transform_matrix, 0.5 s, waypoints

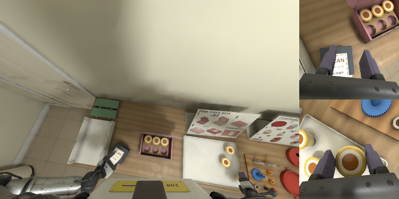R -49 -663 87, 43 -49 -76, -84 -52 -14, 62. L 102 212 202, 52 -49 -70, -69 -73 0, 50. Base. Head 0 69. Camera 216 0 932, 36 0 -93, 0 -100 0
right matrix: 0.331 -0.840 0.429 -0.049 -0.696 -0.524 -0.490 -0.663 0.637 -0.136 -0.758 0.087; gripper: 0.062
left matrix: 0.513 -0.685 0.517 0.102 -0.483 -0.728 -0.486 0.212 0.709 -0.001 -0.705 0.202; gripper: 0.050
base: 0.000 0.000 0.000
head: 0.000 1.200

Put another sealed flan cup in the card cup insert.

right matrix: 0.410 -0.769 0.490 -0.022 -0.653 -0.623 -0.432 -0.573 0.637 -0.143 -0.757 0.141; gripper: 0.056
left matrix: 0.513 -0.685 0.517 0.101 -0.484 -0.728 -0.485 0.212 0.709 -0.001 -0.705 0.202
